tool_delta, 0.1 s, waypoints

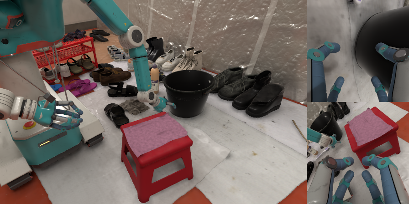R -263 402 499, 78 52 34, -34 81 -47, 25, tips 0 -19 123, 19 0 123, 0 19 124, -19 0 123. L 72 675 909, 56 72 42, -1 -50 87, 82, tips 0 48 123, 48 0 123, 0 -47 123, -46 0 123. Camera 740, -1 56 83, 100 2 0

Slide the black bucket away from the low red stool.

R500499500500500500499t500499500i500500500m500500500r500500500 L499503501501501499501t500501500i500500500m500500500r497500500
